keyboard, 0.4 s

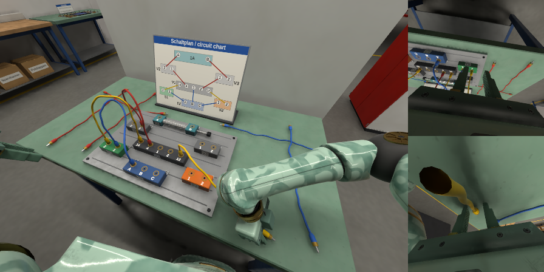R 168 486 81, 46 85 -24, 47 -1 88, 32. L -466 322 230, 20 90 38, -89 1 46, 34. Base. Head 12 47. Camera 501, 0 74 68, 100 0 0

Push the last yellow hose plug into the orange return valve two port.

R> d1 x32
